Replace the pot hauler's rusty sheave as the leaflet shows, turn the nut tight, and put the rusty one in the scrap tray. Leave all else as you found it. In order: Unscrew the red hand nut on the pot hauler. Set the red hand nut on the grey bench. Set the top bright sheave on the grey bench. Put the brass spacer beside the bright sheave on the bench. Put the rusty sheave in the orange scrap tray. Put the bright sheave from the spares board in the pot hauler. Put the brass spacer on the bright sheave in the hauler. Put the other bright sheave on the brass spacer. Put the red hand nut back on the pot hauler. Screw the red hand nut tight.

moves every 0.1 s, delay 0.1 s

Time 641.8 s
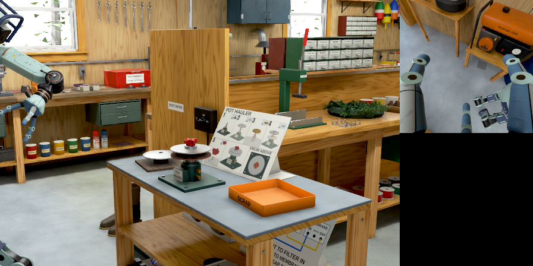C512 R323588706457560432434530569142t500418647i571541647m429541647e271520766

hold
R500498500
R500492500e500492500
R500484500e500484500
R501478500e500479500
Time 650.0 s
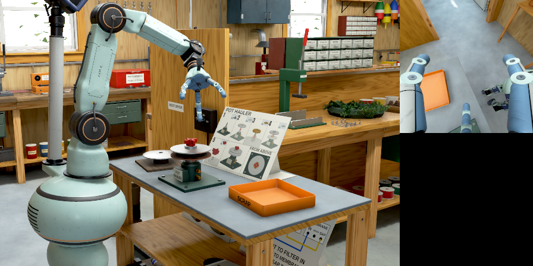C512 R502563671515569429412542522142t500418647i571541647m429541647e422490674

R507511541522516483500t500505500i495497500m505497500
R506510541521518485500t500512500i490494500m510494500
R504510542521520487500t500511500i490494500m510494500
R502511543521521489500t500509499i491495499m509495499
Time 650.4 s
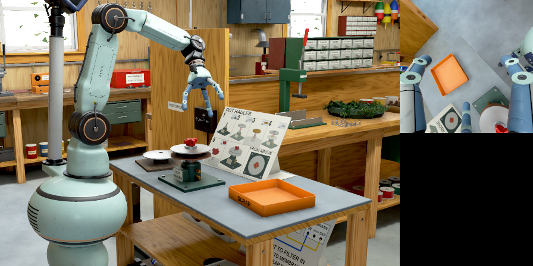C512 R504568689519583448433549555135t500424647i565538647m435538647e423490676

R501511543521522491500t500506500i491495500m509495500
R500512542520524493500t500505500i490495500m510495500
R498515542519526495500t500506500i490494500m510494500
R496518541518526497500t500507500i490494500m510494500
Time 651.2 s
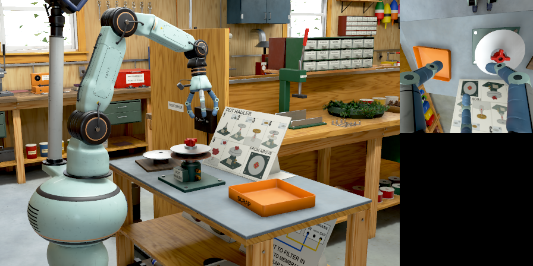C512 R502582726510599487503513599085t500444647i541524647m459524647e430494683

R492530527509525505500t500509500i497498500m503498500
R493523518506518504500t500500499i498499500m502499500
R495515511505511503500t500507499i488493498m512493498
R497508505503505502500t500505500i499499500m501499500
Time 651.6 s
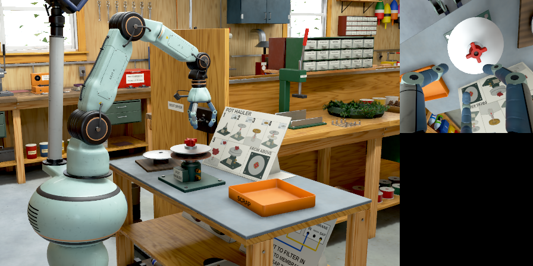C512 R498594738502600498538502592073t500453647i538522647m462522647e436497689

Rt500511499i489493497m511493497
Rt500501501i504503501m496503501
hold
hold
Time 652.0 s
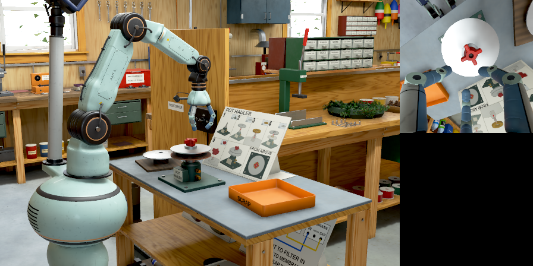C512 R498596739500600500542500591056t500461646i530517645m470517645e437497689

R495505501500501500500t500501500i502501500m498501500
R489510503t500501500
R483516505500501499500
R481521505500502499500
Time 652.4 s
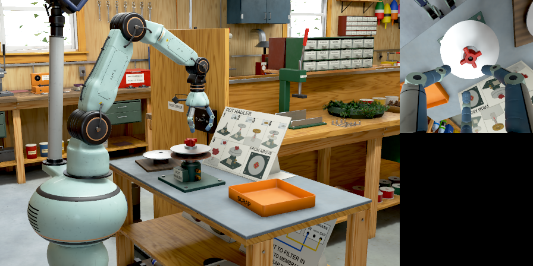C512 R495598740500600500543500590066t500459647i535521647m465521647e436497689

R485523503
R492522502
R497518501
R499513500
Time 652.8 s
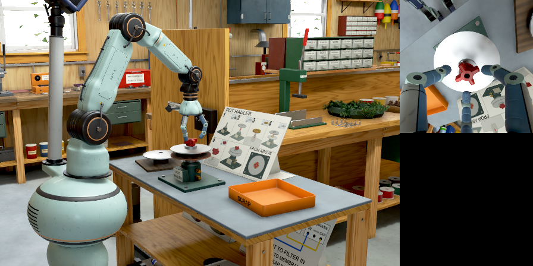C512 R489607741501600500545500590066t500459647i535520647m465521647e436498691

R499507500
R500502500
hold
Rt500507500i495497500m505497500
Rt500513500i490494500m510494500
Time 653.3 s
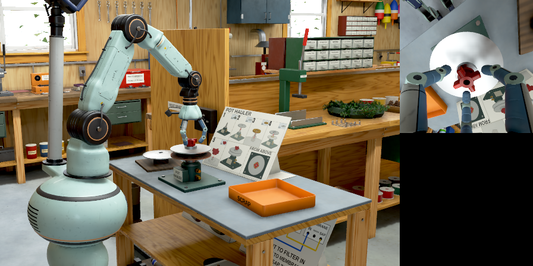C512 R489611741501600500544500590066t500459647i535520647m465521647e437499693

Rt500513500i490494500m510494500
Rt500513500i496498500m510494500
Rt500506499i501500499m510494500
Rt500506499m504497500
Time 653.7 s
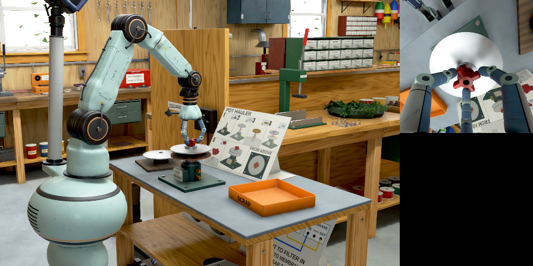C512 R489611742501600500544500590044t500474647i530517647m475515647e437499693

Rm504497499
Rt500508497i487493497m509495496
Rt500515493i477487492m518490490
Ri477487491
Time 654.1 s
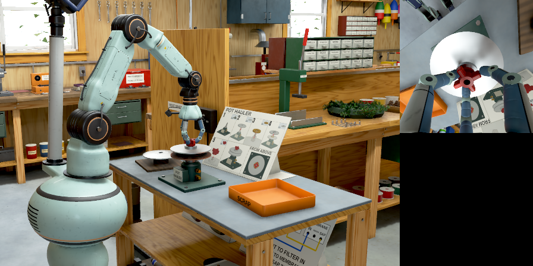C512 R489611741501600500544500590036t500478646i531518647m481510646e437499692

R500500500500498500500t500514494i477487491m518491490
R499499500500488500500t500515493i474486489m520490488
R499499500500475500500t500516492i472484487m522489487
R499499500500463501500t500516491i472481486m525490485
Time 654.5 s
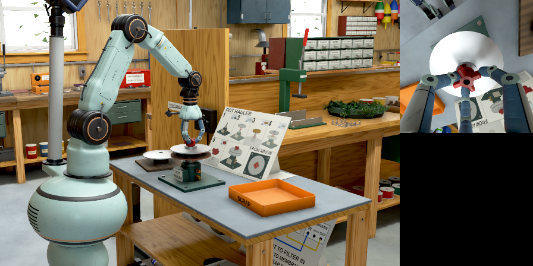C512 R489611742501600500537499593033t500482645i529518647m481508645e437499693

R500499499500455501500i475478486
R500499499500454500500i480474487m530496484
R500499499500459500500t500513494i482481491m523494489
R500499499499476500500t500505498i494494498m508498497
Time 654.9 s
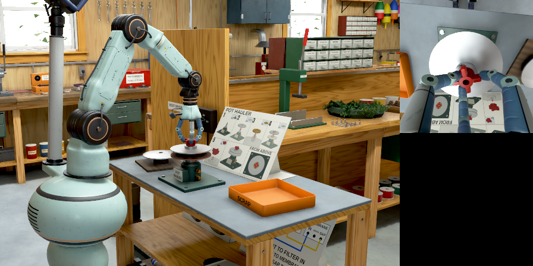C512 R489611742501600500478500597033t500482645i524522646m479504645e437499692

Rt500499500i498503500m497498500
Rt500497500i500504500m495499500
R500500500500500501500t500495500i502504500m494501500
Rt500479501i515506500m485512501
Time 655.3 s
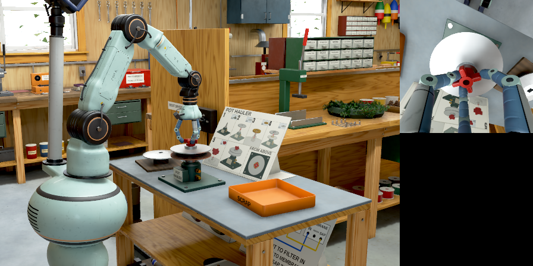C512 R489611741501600500458501591037t500480645i527523647m477504646e437499693

R501500500500500500500t500469502i526509500m477520501
R500500500t500466501i529510500m474522501
Ri517505499m481516500
Rt500489499i505499499
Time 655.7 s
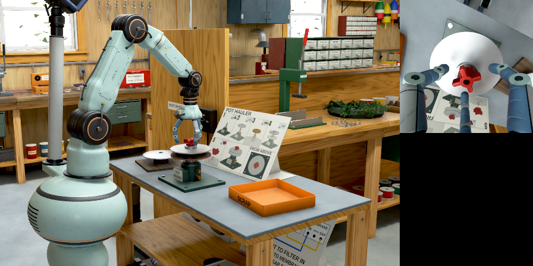C512 R489611741500600500457500591090t500450647i549532648m456522647e437499693

Ri498497499
Rt500498500i498498500
R500500501
R501499509
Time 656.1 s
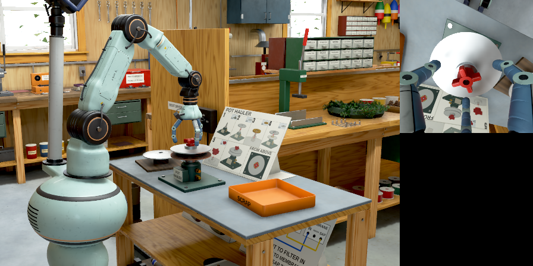C512 R489611741500600500457500591108t500439646i554531646m446530647e437499693

R501498518m500501500
R496499521
R491500517
R493499510
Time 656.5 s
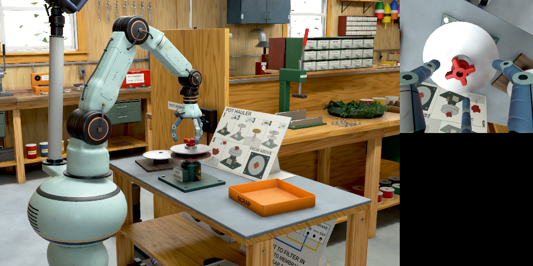C512 R488610748500600500457500591108t500438647i554531647m446531647e438500696

hold
hold
R500501500
R500500501
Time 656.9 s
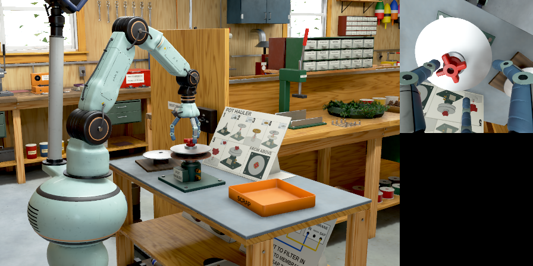C512 R487610750500600500458500591108t500438647i554531647m446531647e437500697

R504500506500503500500
R508500513500506500500
R508500520500508500500
R506500524500510500500
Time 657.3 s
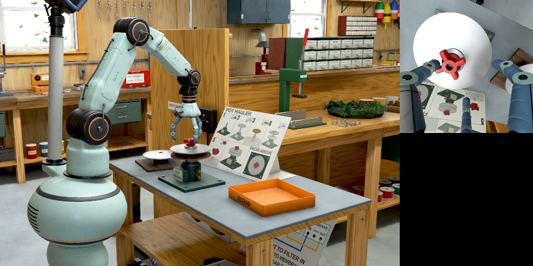C512 R488610753500600500462500592109t500437647i554531647m446531647e439502698

R499500523500511500500t500503500
R491500518501511500500t500504500
R485500509501510500500t500505501
R482500499500511500500t500504501
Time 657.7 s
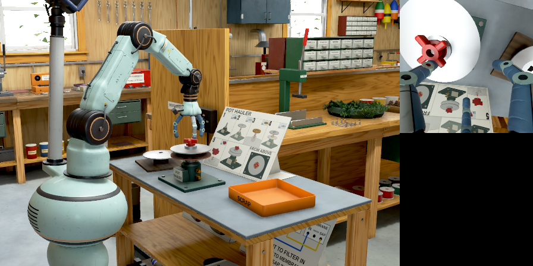C512 R488610762500600500476500597110t500436646i554531647m446531647e440505703

R486499489500511500500t500503500
R492500482500512500500
R502499478500512500500t500498500
R510500478500511500500t500496500
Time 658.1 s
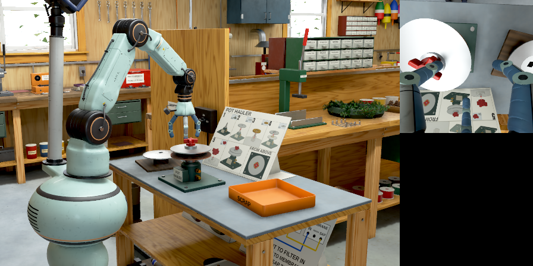C512 R482610759500600500493500600105t500443647i554531647m446531647e436502700

R519500483500511500500t500494500
R526500489500510500500
R529500498500510500500t500495499
R528500507500511500500t500496499
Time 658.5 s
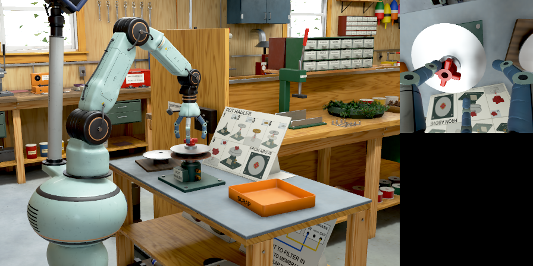C512 R490610751500600500509500600107t500439647i554531647m446531647e439502698

R521500516500511500500
R513500520500511500500t500501500
R503500520500510499500t500504501
R494500518500510499500t500506501
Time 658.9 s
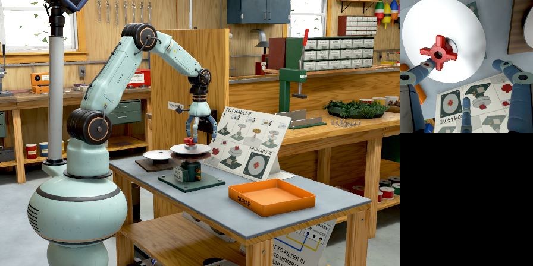C512 R499610757500600500526500596112t500432646i554531647m446531647e445507702

R486500511500511500500t500506501
R481500502500512500500
R482499491500512500500
R487499482500511500500
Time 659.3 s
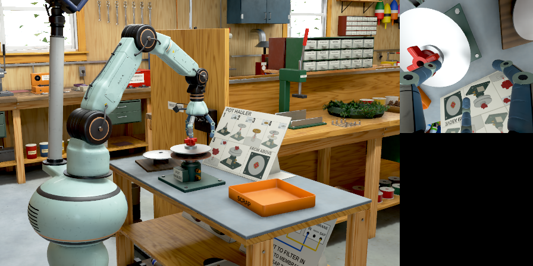C512 R494610761500600500541500591106t500441647i554531647m446531647e443507704

R496500476500511500500
R505500474500511500500t500496500
R514499477500511500500
R522499482500511500500t500495499
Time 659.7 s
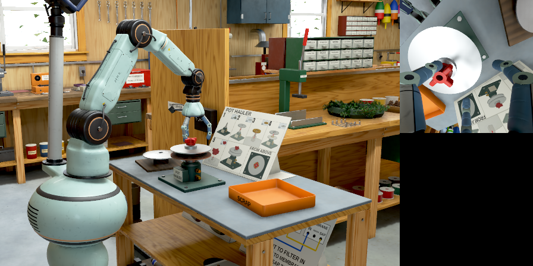C512 R492610752501600500556500583106t500441647i554531647m446531647e440503698

R526500491500511500500
R526500499500510500500
R523500508499510500500
R517500515500511500500
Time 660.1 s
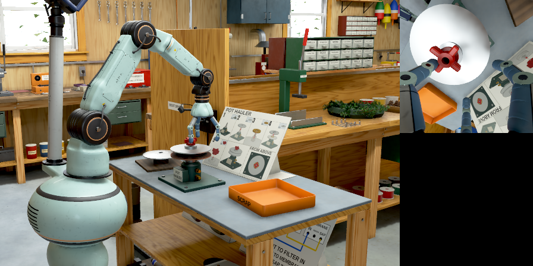C512 R502609748500600500569500573111t500434646i554531647m446531647e445505698

R506500518500511500500t500504501
R497500517500511499500t500505501
R486500512500511500500t500503501
R481499505500511500500t500502500
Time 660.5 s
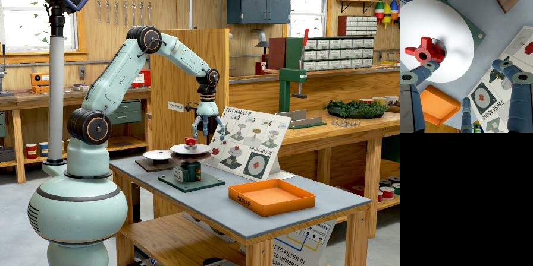C512 R506609754500600500580500561108t500438647i554531647m446531647e448508702

R480499494500511500500
R482500485500511500500t500498500
R489500478500511500500t500496500
R497500473500511500500t500494500
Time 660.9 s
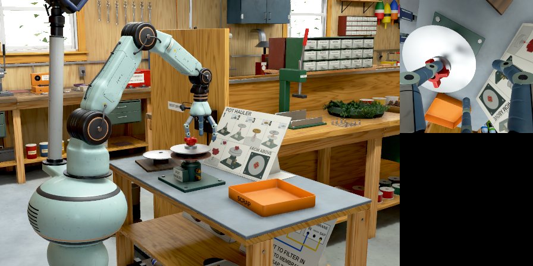C512 R499609753500600500588500547105t500443647i554531647m446531647e444505700

R507500473500511500500t500495499
R515499475500511500500t500496499
R521499484500510500500
R524500493500510500500
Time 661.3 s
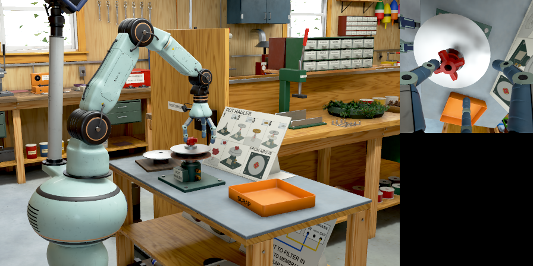C512 R501609741500600500595500531110t500436646i554531647m446531647e443502694

R522500502499511500500
R517500510499511500500t500504501
R509500515500511500500t500505501
R499500518501511500500t500504501
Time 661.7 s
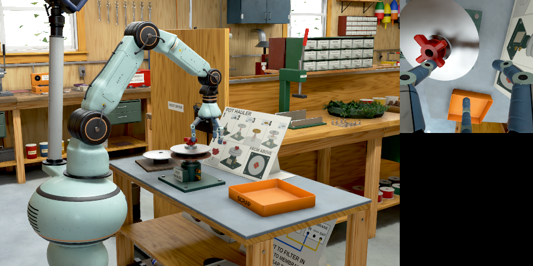C512 R510609741500600499599500515110t500435646i554531647m446531647e448506696

R488500515500512499500
R481500509500511499500
R477499498500511500500
R477500489500511500500
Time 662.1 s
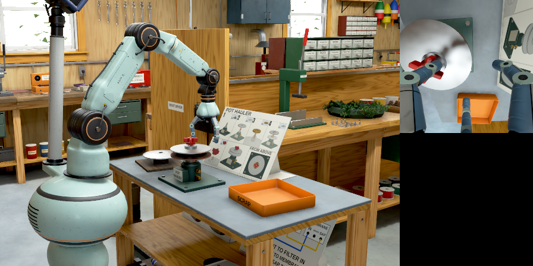C512 R506609747501600500600499499106t500441647i554531647m446531647e447506698

R482499484500510500500t500496500
R487499483500508500500t500495499
R487500492
R484500502t500504500i495497500m504498500
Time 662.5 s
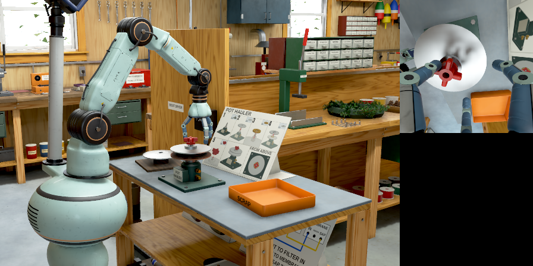C512 R498609741501600500599499484108t500439647i554531647m446531647e441501693

R483500504t500513500i490494500m509495500
R484501502500500501500i490494500m509494500
R487501500t500508500i490494500m509494500
R491500499t500504500i491494500m510494500
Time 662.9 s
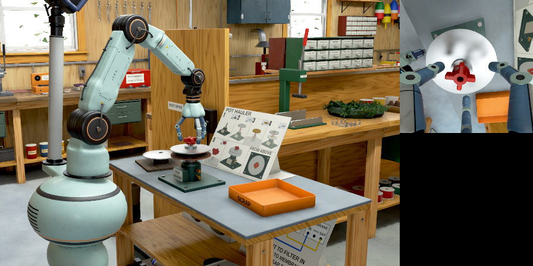C512 R491609742501600500599499483090t500448647i546527647m453527647e437499692

R496500500t500503500i496497500m504498500
Rt500503500i496498500m504498500
Rt500504500m503498500
Rt500505500i498499500
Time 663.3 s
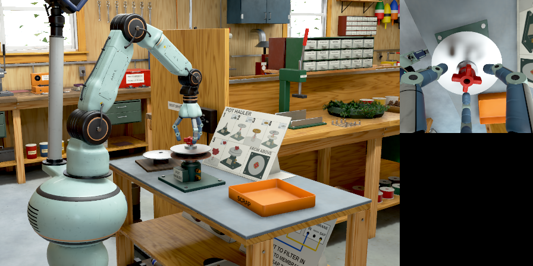C512 R489609741500600500599500483076t500453647i538522647m460523647e436498692

Rt500503499i496498499m504498499
R500500500500501500500t500504500i499499500m502499500
R500500500500504500500t500504500i495497499m506497499
R499501500500508500500t500500501i500499500m501500500
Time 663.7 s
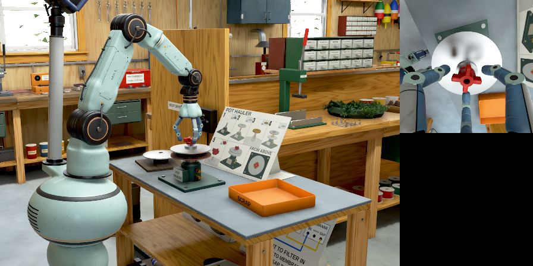C512 R489609741500600500598500483067t500457646i535520646m464520647e436498692

R499501500500509500500t500500501i501500500m499501500
R500500500500508500500t500499500
R500500500
hold
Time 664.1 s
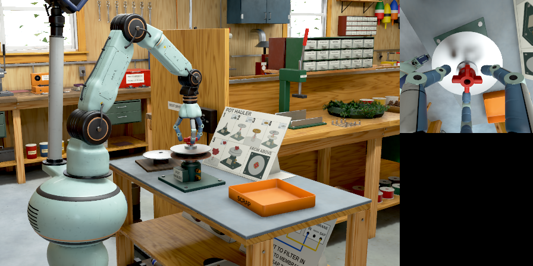C512 R489609741500600500596500471065t500459647i535520646m465520647e436498692

hold
Rt500506500i495498500m505497500
Rt500512500i490495500m510494500
Rt500512500i490494500m510494500
Rt500512500i490494500m510494500
